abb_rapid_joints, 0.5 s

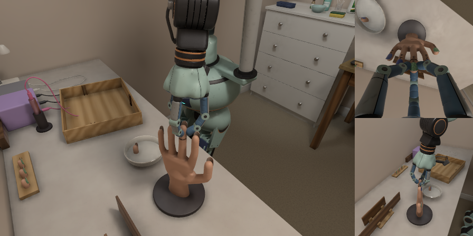R joints -50 25 97 -11 46 -30, 367 402 250, 16 7 -99, 6 99 8, 11, tips 0 -15 145, 13 7 146, -9 5 145. Torso joints 308. Base. Camera 610 724 579, -47 -66 -59, -81 58 -1
MoveAbsJ [-49.6,24.8,97.3,-11.3,45.9,-29.5], vmax, fine, tool0;
g_MoveTo 10.6;
Set_thumb [0.0,-14.7,145.2];
Set_index [12.6,7.3,146.0];
Set_middle [-9.1,5.5,145.1];
Set_torso [307.8];
Set_base [0.0,0.0,0.0];

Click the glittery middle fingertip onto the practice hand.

MoveAbsJ [-49.5,26.1,97.6,-11.7,44.5,-29.1], vmax, fine, tool0;
g_MoveTo 21.6;
Set_thumb [0.0,10.4,129.9];
Set_index [-19.6,-11.7,118.8];
Set_middle [20.7,-12.5,119.1];
